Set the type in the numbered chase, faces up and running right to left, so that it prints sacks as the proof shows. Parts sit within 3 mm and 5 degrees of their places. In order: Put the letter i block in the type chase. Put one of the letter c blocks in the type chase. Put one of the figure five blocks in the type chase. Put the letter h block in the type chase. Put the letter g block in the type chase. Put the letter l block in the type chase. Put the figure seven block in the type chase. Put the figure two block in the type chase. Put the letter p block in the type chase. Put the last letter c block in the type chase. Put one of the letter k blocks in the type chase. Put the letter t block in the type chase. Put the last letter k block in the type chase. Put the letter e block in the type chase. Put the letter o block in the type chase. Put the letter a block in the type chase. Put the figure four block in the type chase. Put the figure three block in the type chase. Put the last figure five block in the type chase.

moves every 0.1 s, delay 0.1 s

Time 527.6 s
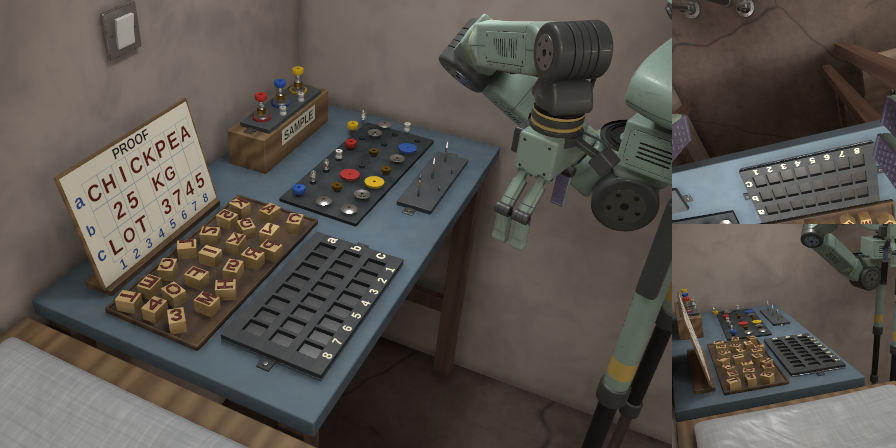C535 R570637447500600500432500427120e561611530

hold
B500502500
B502507500
B503513500
B505520500
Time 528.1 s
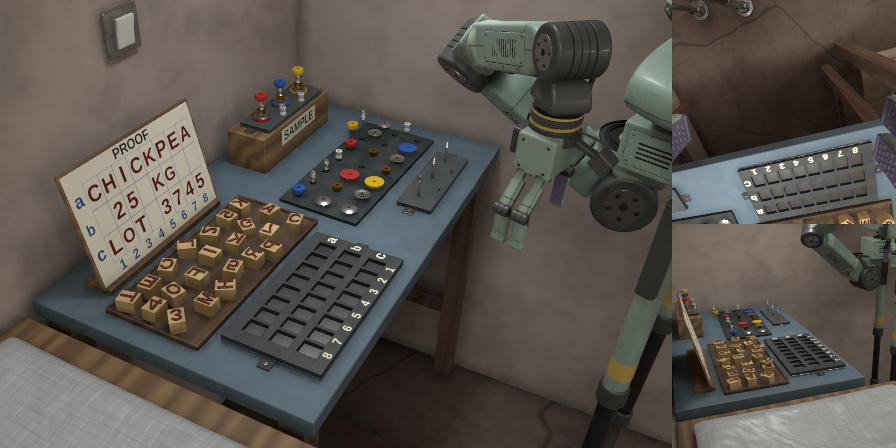C535 R569637446500600500432500427120e560611529

B506527500
B507532500
B508535500
B509538500
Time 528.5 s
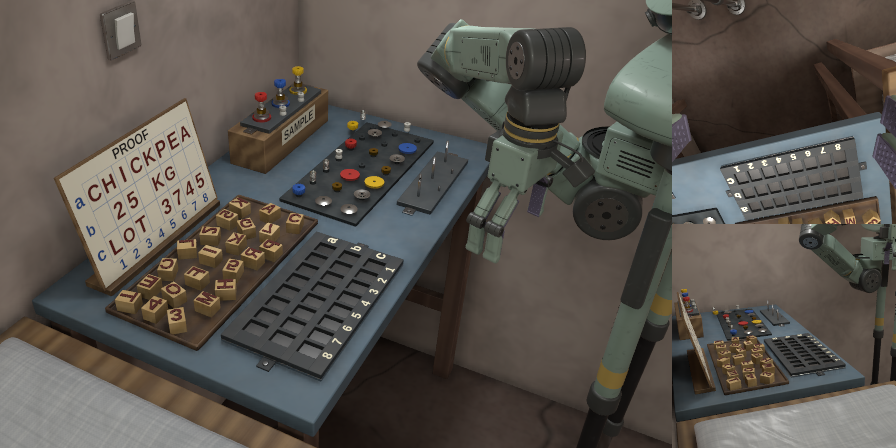C535 R559637439500600500432500427120e551611523

B510540500
B510541500
B510542500
B509540500
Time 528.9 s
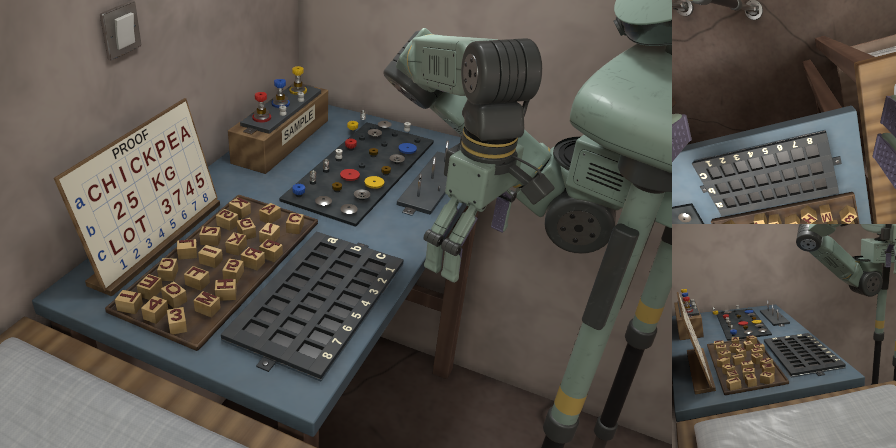C535 R544637430500600500432500427120e536611514

B509538500
B508533500
B507529500
B505523500
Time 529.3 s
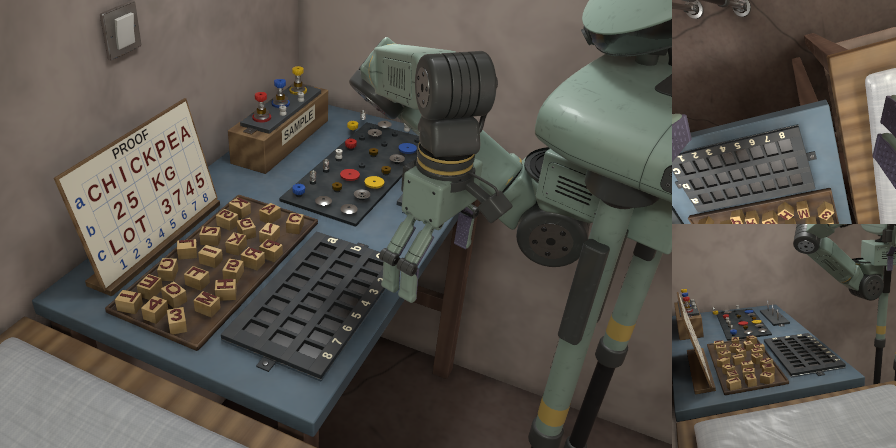C535 R531637421500600500432500427120e523611505

B504517501
B502510501
hold
hold
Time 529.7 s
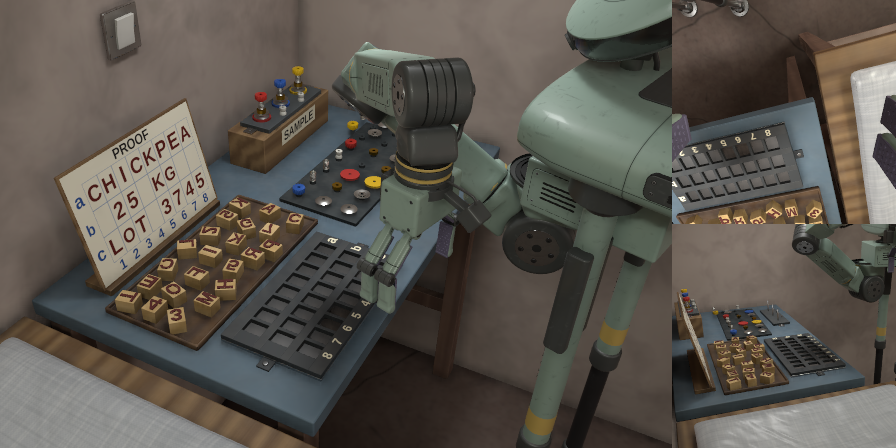C535 R525637417500600500432500427120e516611500

hold
hold
hold
hold
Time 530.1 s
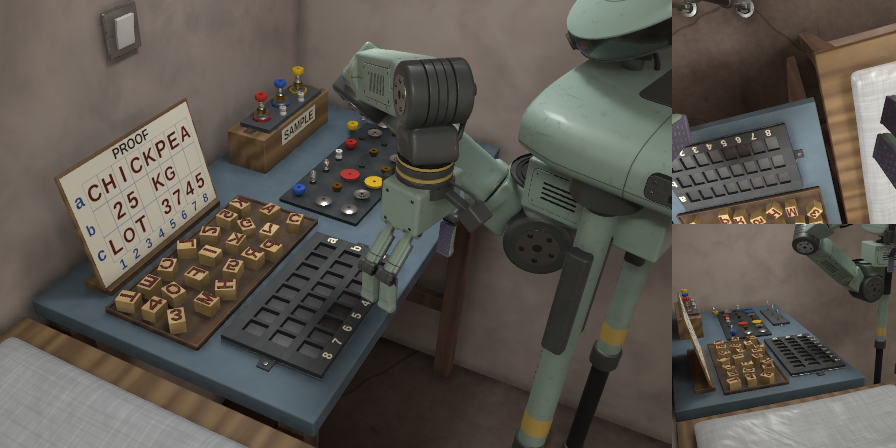C535 R525637417500600500432500427120e516611500

R499500501
R495502506
R490504512500499500500
R482508522500498500500
R475511530500497500500
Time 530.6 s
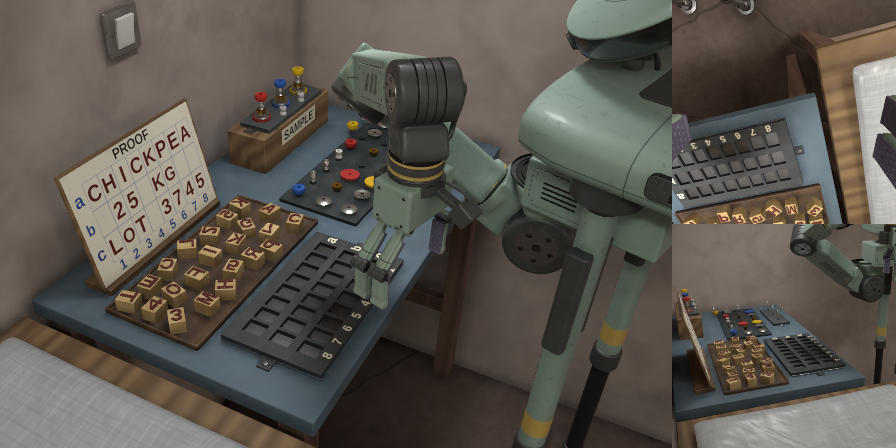C535 R523638421500600500432500426120e516612502

R468514538500496500500
R464515543500496500500
R463516544500496500500e508519539
R462516545501496500500e515512540
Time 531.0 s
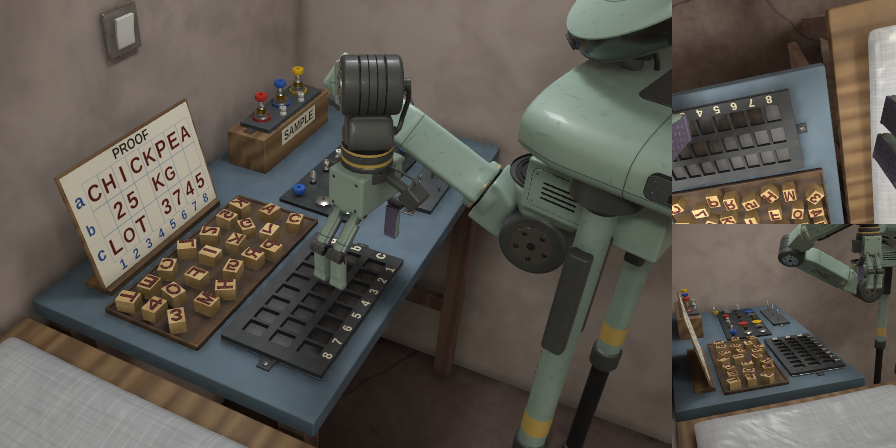C535 R509644437500600499437500423120e514623516

R463517546501495500500e521505538
R462517546501495501500e524502536
R462518546500496501500e522504531
R462517545500496501500e516510525
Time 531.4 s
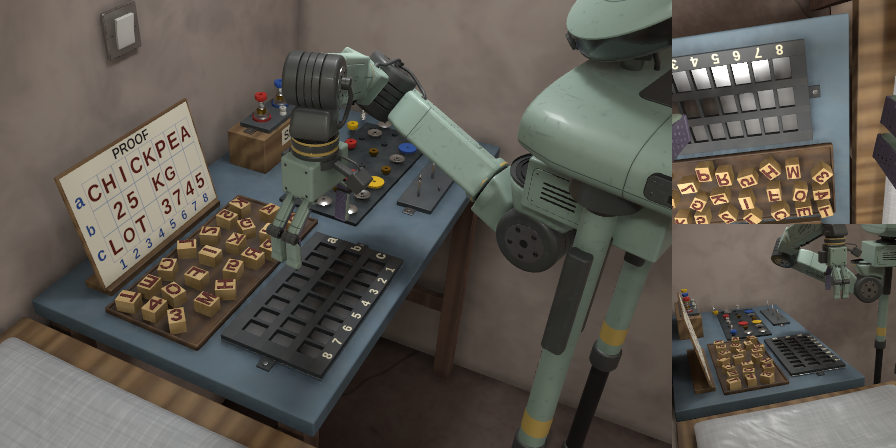C535 R493652457500600500442500418120e522626532

R462518544500496500500e516506521
R462519544501496500500e513507518
R463519545501496501500e511507515
R462520545500495501500e510505512
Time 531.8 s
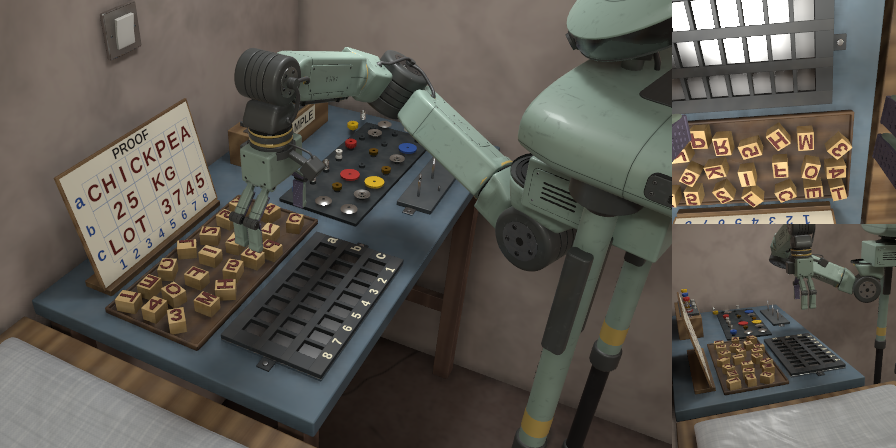C535 R477659476501600500447500415120e529630542

R462521544500496501500e506507509
R462521544501496501500
R466522540501496501500
R470520535500496501500
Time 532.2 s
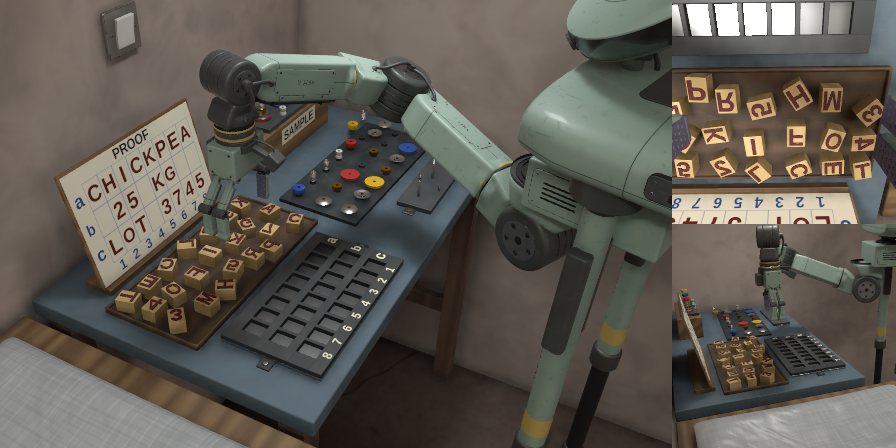C535 R462668495501600500453500412120e531634546

R478516524
R485513516501499501500
R493507507501499501500
hold
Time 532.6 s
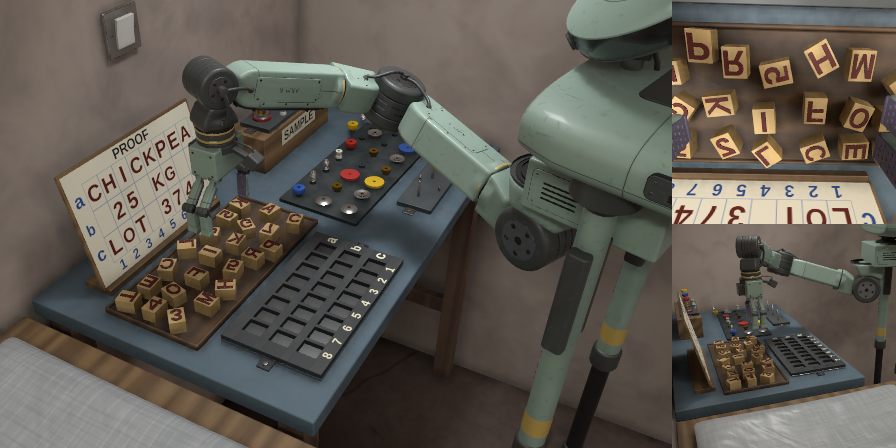C535 R454675505501600500455500410120e530639547

hold
hold
hold
hold
R498505503500500500460e502495500
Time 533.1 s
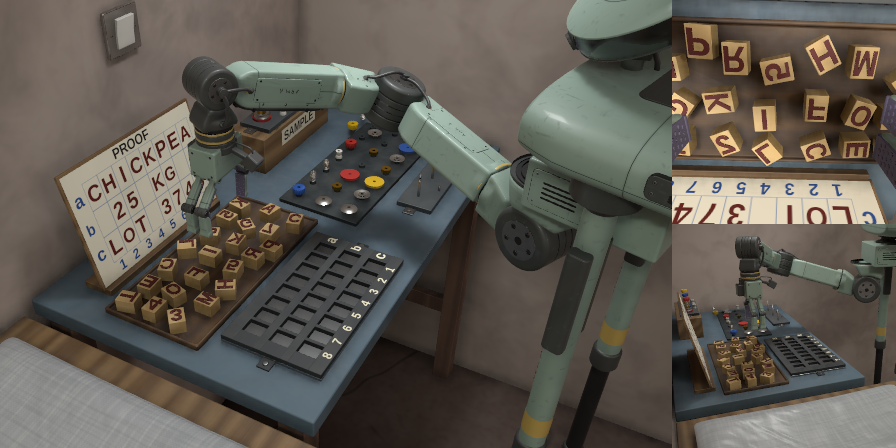C535 R453675505500600500456500410120e530639547

R494511506500500500460e504492500
R490520513500499500460e501500501
R486528517500498500460
R484534519500498500460
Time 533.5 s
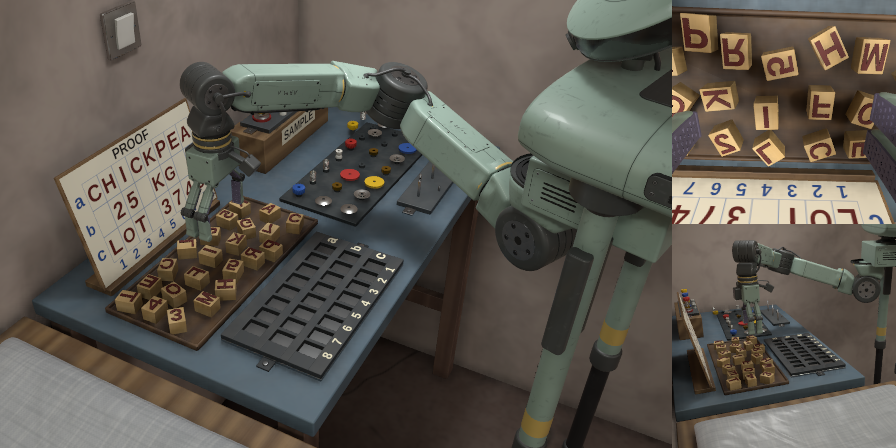C535 R451679508500600500456500410106e530638547

R484535518500499500460
R488529514500499501460
R493523510500499501460
R496512505500500501468
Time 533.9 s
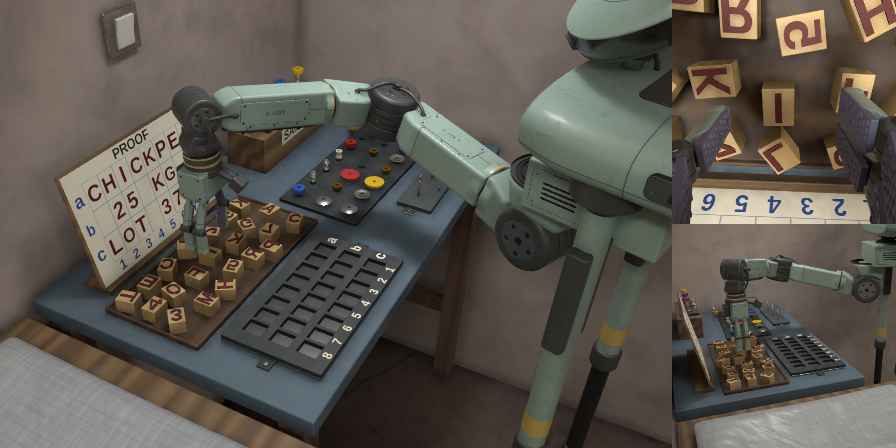C535 R445693515500600500458500409070e528645548

R499504501500500500500
hold
hold
R500505500
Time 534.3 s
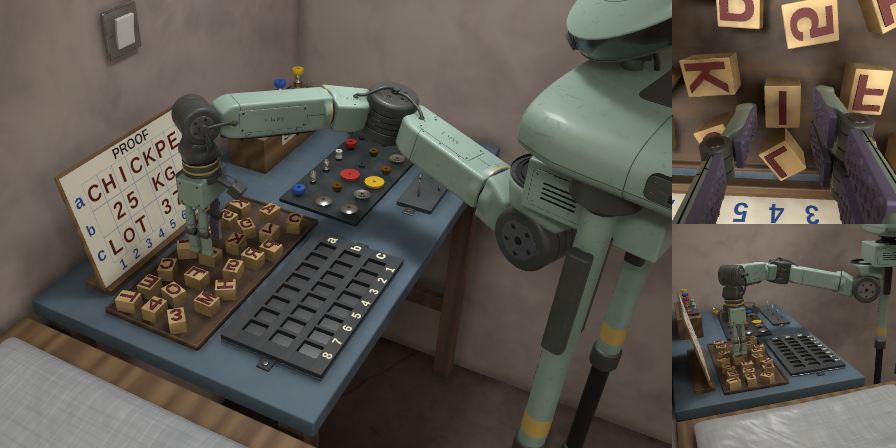C535 R444696516500600500459500409038e528647548

R500509500
R500513500
R500514500
R500511500
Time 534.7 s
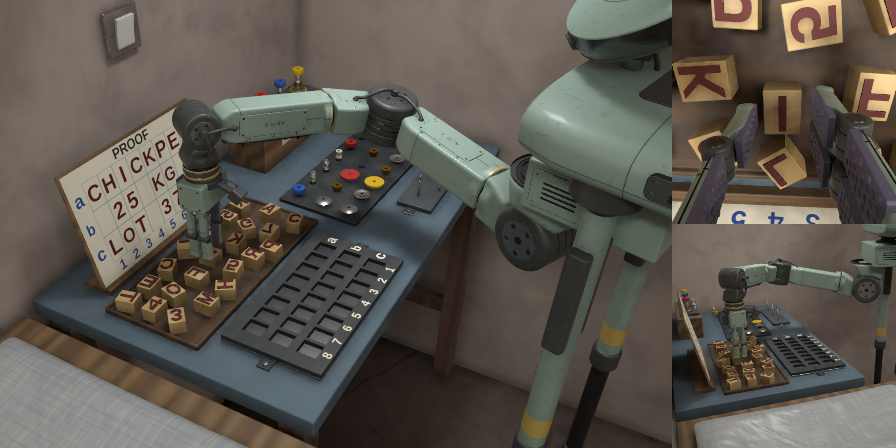C535 R444700516500600500459500409038e528649549

R500507500
R500504500
hold
hold
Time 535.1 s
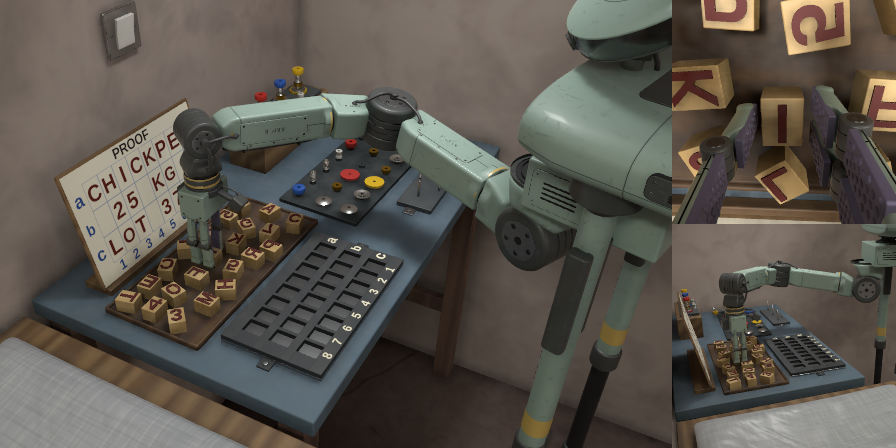C535 R444703516500600500459500409038e528650549

R500499500500500500483
hold
R500500500
hold
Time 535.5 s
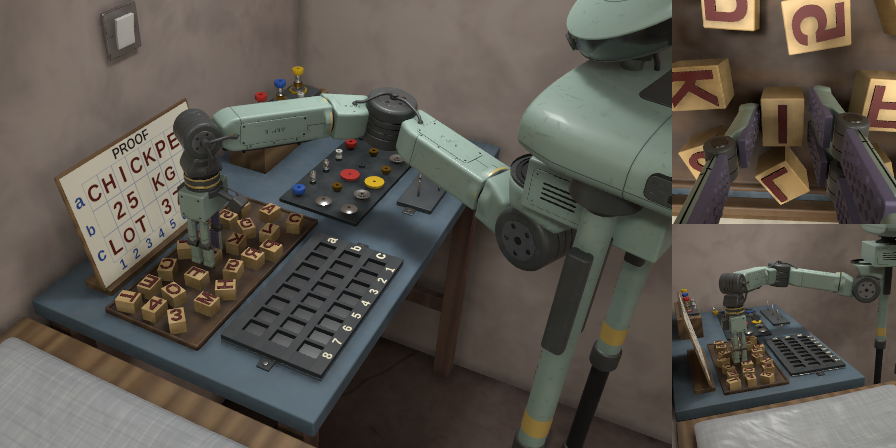C535 R444703516500600500459500409032e528650549

hold
hold
R500500500500500500493
R500496500
R500490500
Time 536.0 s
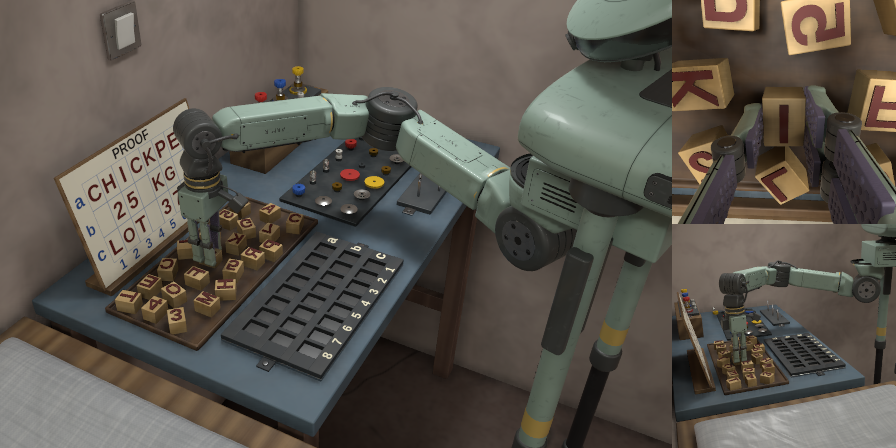C535 R444703516500600500459500409027e528650549

R500485500
R501482500
R506480499
R514480498
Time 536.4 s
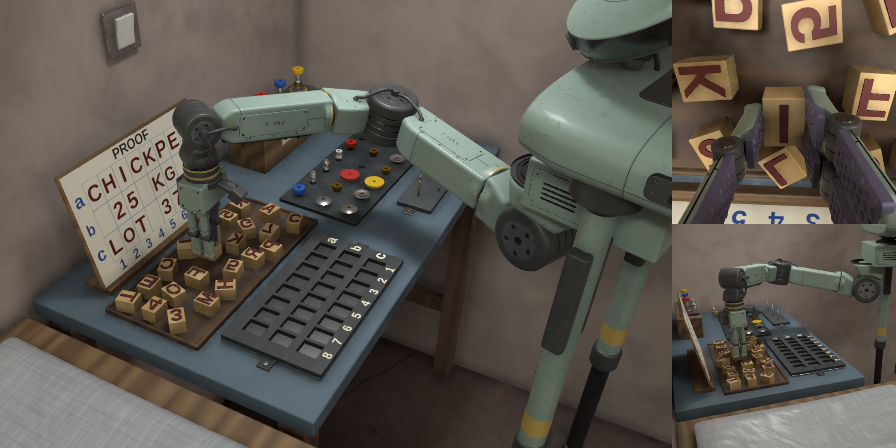C535 R444698516500600500459500409027e528648549

R526485496500501500500
R536490494500502500500
R545496493500502499500
R551498492500502499500
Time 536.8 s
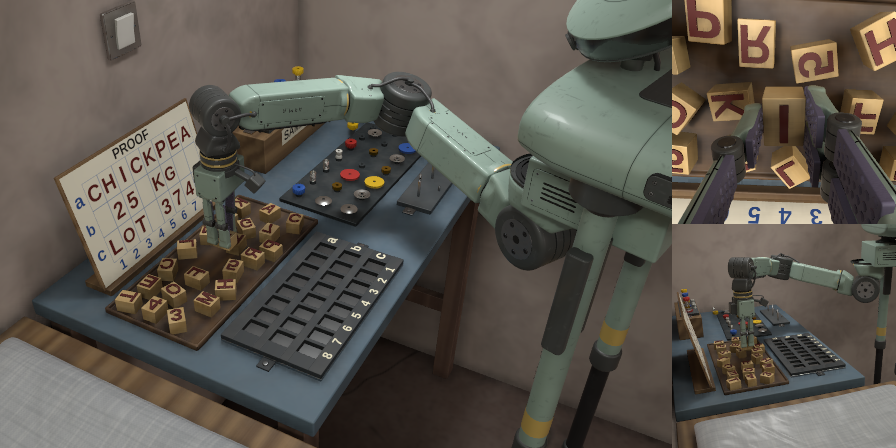C535 R454691515499600500457500410027e536644553

R553500492500502499500
R554501492499502499500
R548503493499502499500
R542505493
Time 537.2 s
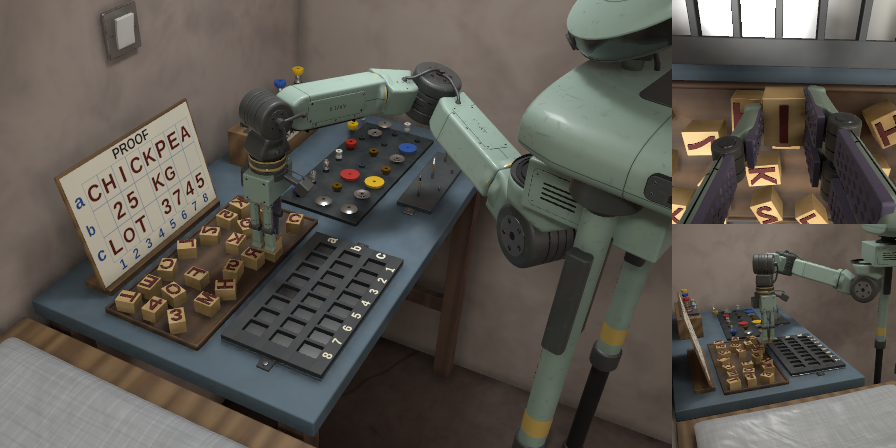C535 R476691511499600501455500411027e551642561

R532509494500501498500
R520513497
R510516499499501499500
R503515499
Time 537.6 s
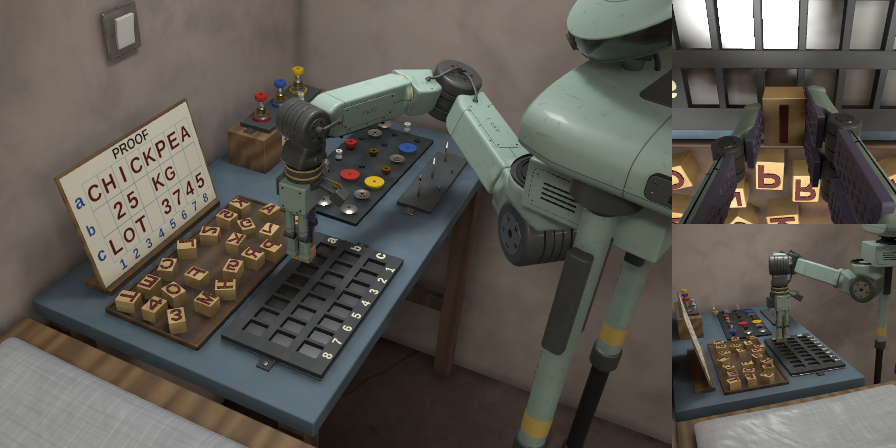C535 R490694509500600501453501412027e559644565

R500511500
R500508500
R500505500
hold
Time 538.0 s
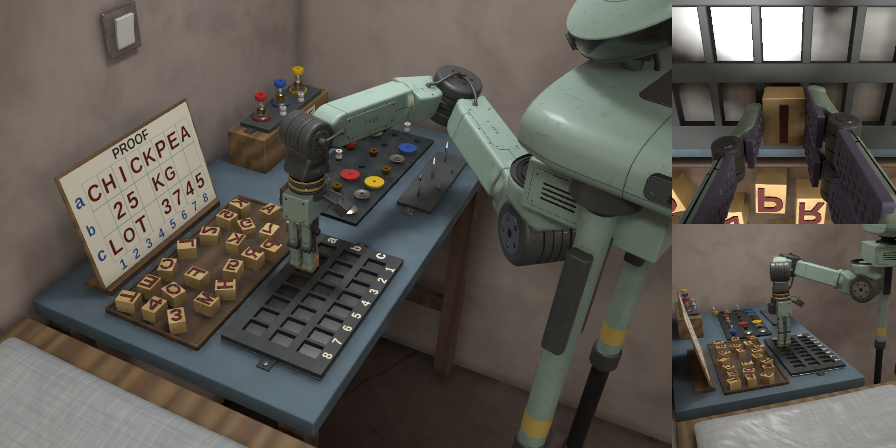C535 R491699509500600500453500412027e560646566

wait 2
R500500501
R500501501
R500504501
R500506500
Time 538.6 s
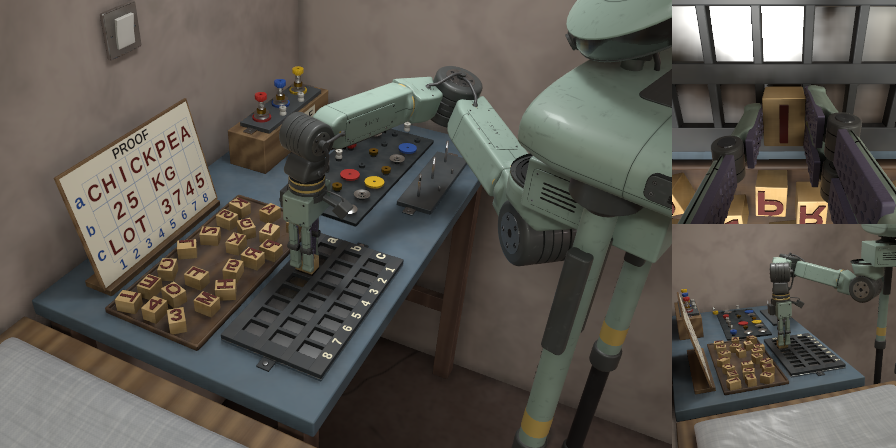C535 R491700509500600500453500412027e560647566

R500507500
R500506500
R500504500
R500502500500500500510
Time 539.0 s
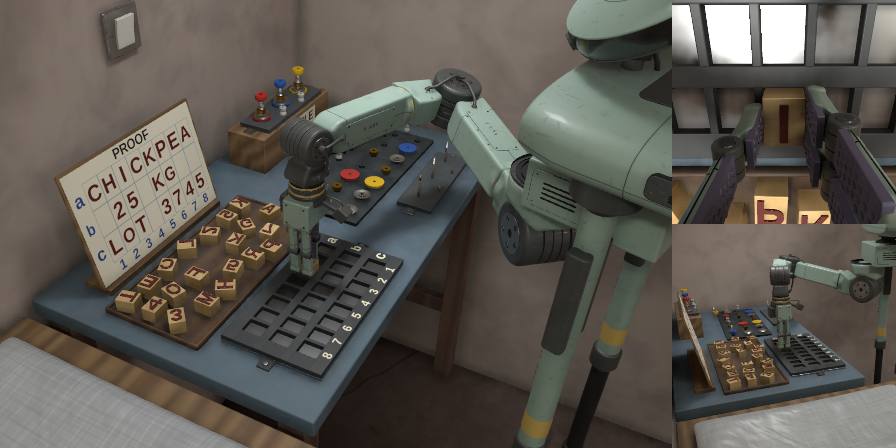C535 R491703509500600500453500412027e560648566

R500501500500500500505
hold
hold
hold
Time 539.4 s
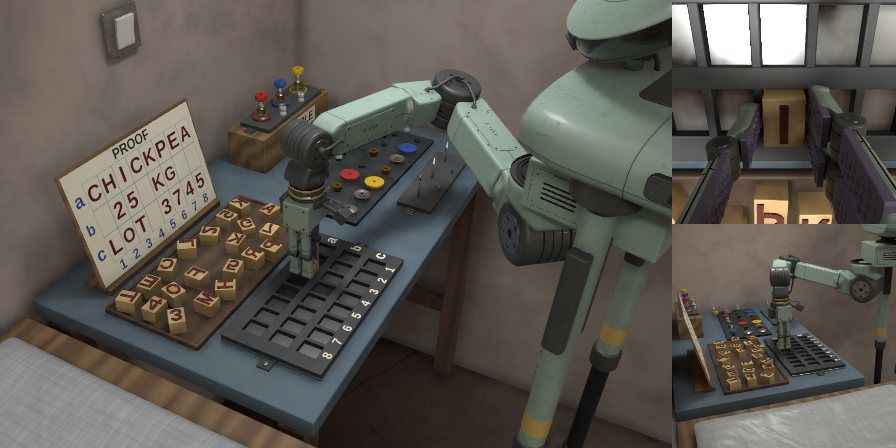C535 R491703509500600500453500412033e560648566

R500497500
R500493500
R500488500
R500486501500499500500
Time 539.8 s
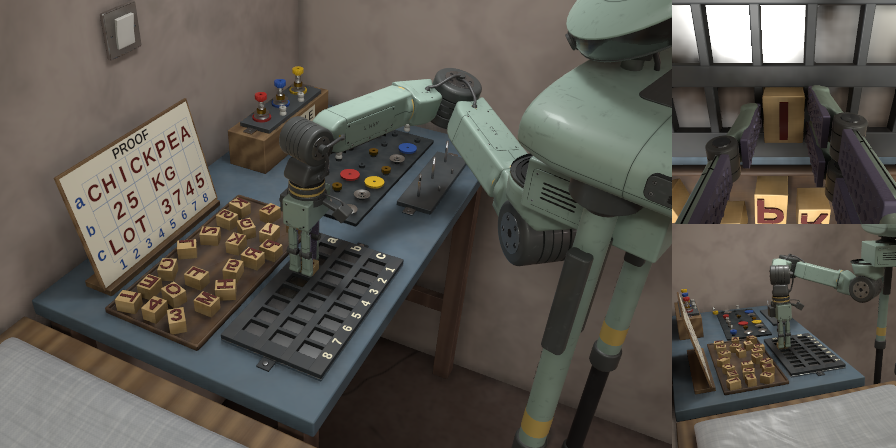C535 R491701509500600500453500412033e560648566

R499485507500498500500
R497485514500497500508
R495489525500495500500
R493493535500492500500
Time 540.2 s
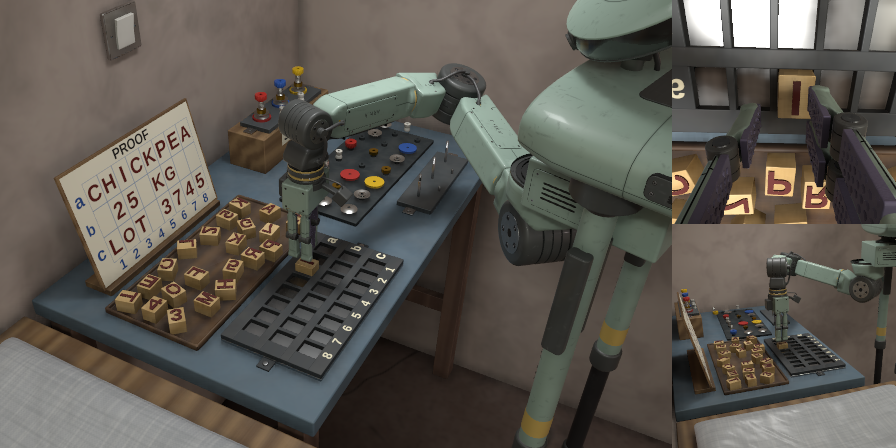C535 R490695513500600500456500410035e562645566

R492497546500490500500
R491499550501489500500
R491501548501490500500
R492503541500491500500
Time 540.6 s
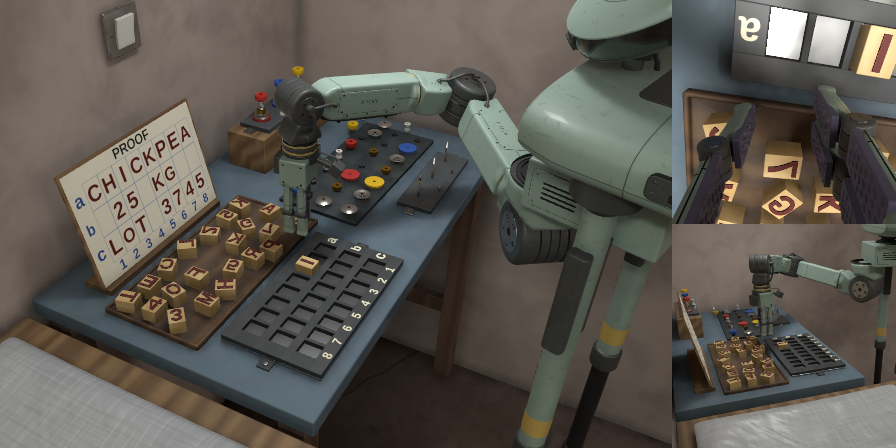C535 R487694532500600500469500405041e567648568

R494506531500493500500
R496507520501495500500
R498505509
hold
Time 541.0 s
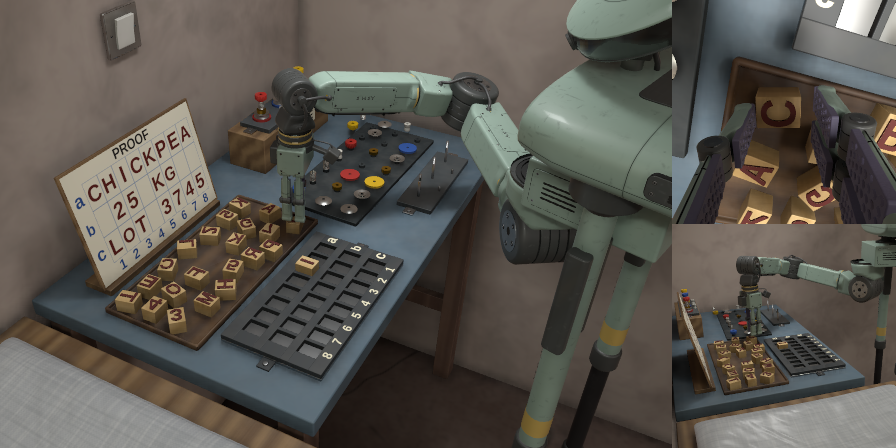C535 R485696544501600500478500402041e570651569

R500500500
hold
R500500500
R500504500
R500509500
R500513500
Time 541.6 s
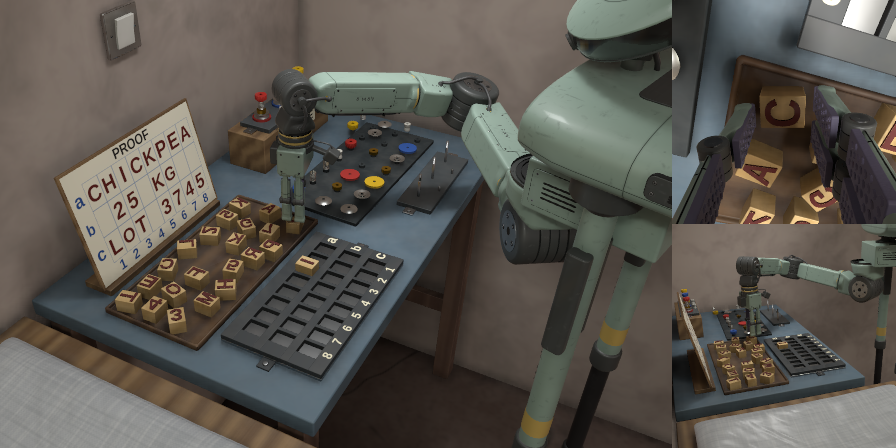C535 R484697544500600500478500402041e570651569

R500514501
R500511501
R500507500500500501489
R500503499
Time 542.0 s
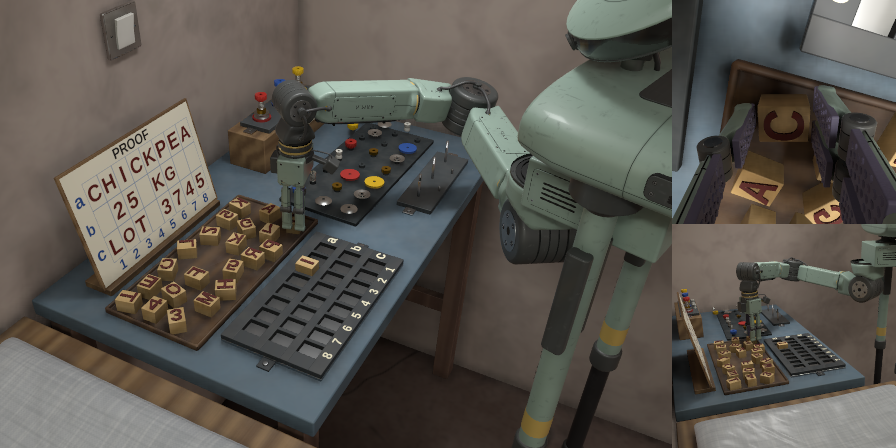C535 R484702544500600500478500402041e570654570

R500501500500500500500
hold
hold
R500501500500500500493
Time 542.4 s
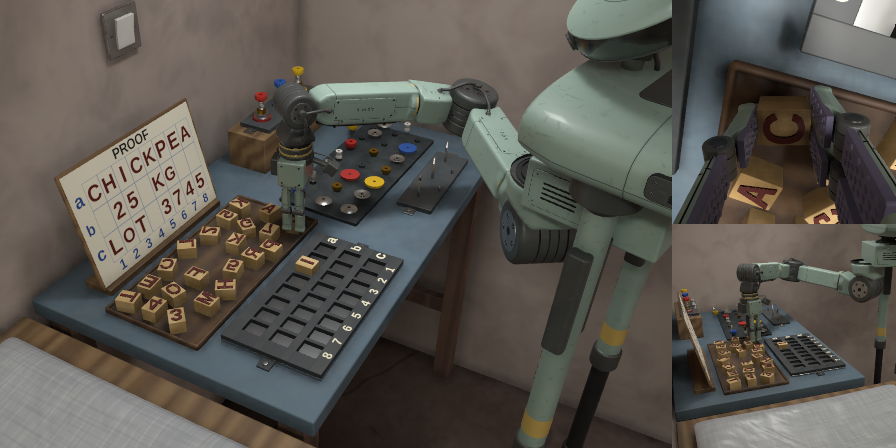C535 R484703544500600500478500402036e570654570

R500500500
R500496500
R500490500
R500485500
R500482499500501500500
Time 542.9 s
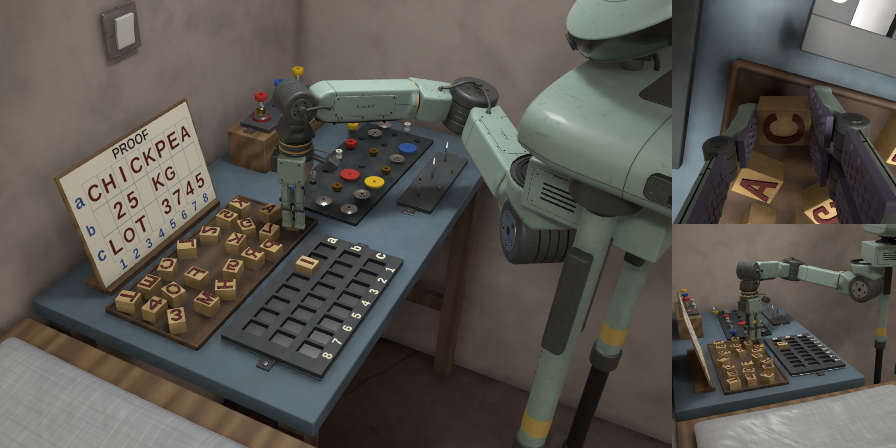C535 R484700544500600500478500402035e570653570

R500481496500505500500
R500481491500511500500
R501485483500519500500
R501490477500528500500
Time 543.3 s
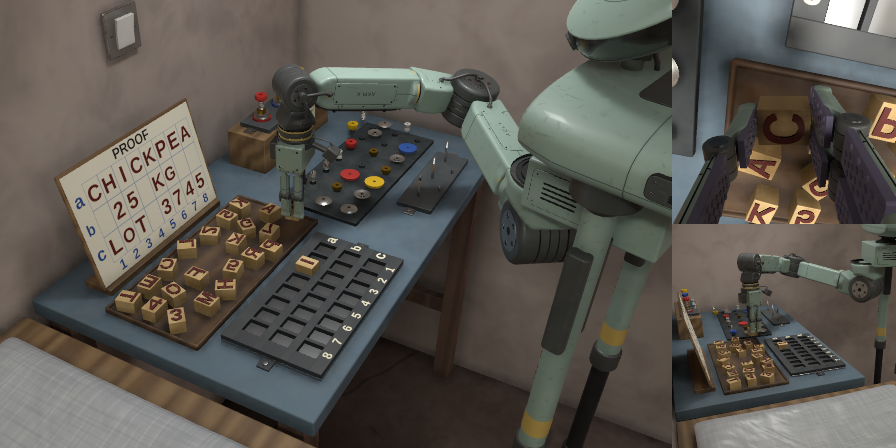C535 R485692542500600500467500406035e569649569

R501495472500534500500
R502498468499538500500
R502499465499541500500
R502500465499542500500
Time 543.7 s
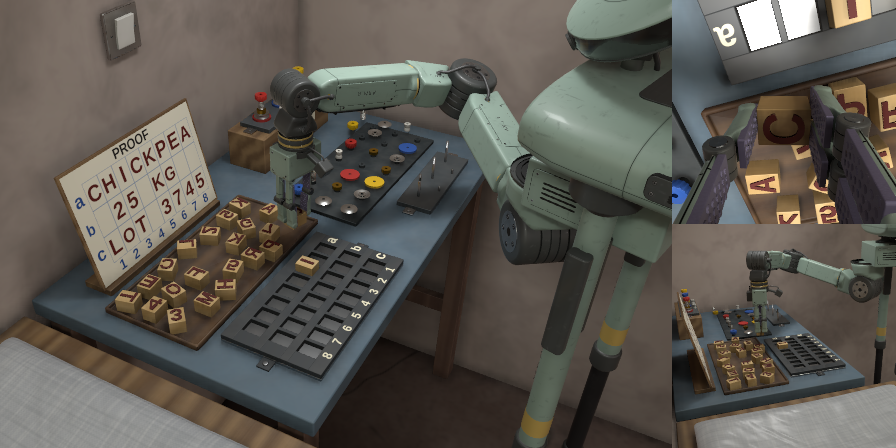C535 R485690529499600500426500433035e567643567

R501500466500542500500
R502500466500542499500
R502500466499541500500
R502501466499541500500e485495493
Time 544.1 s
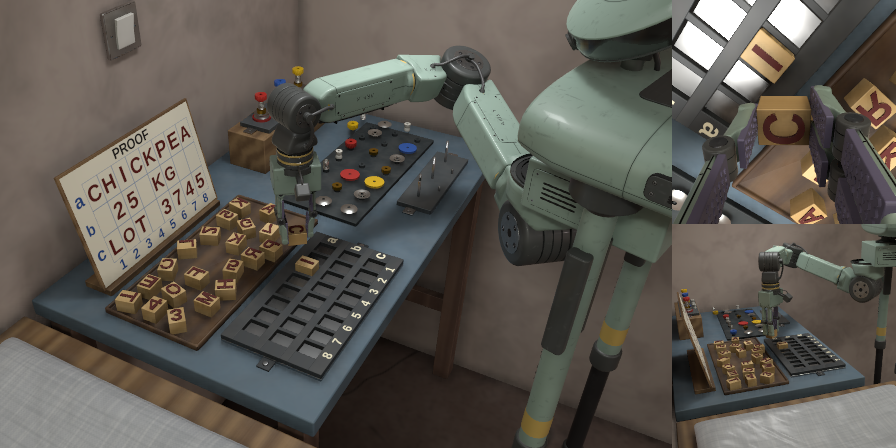C535 R486690515500600501401500487035e562636564

R501503470500538500500e484500495
R501505474500532500500e486498494
R501509481500523500500e489503497
R501513487499516500500e490516502
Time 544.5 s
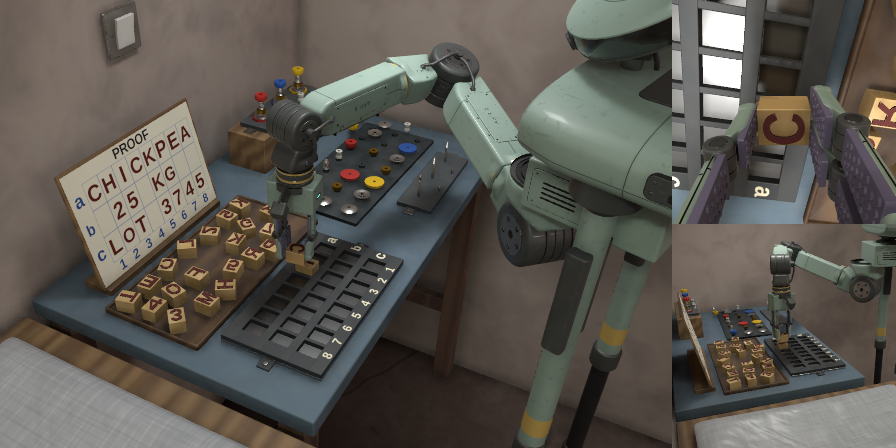C535 R486692502500600501407500537035e556633560

R500515494499508500500e493516503
R500515498e497510502
R500511500e499505501
R500508501e500503501
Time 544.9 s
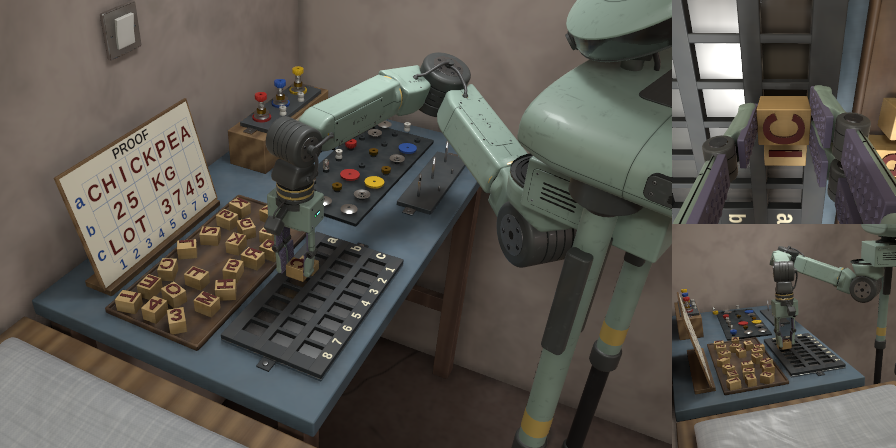C535 R486698500500600500412500547035e553638561

R500504500e500502501
hold
R500500500
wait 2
R499501500
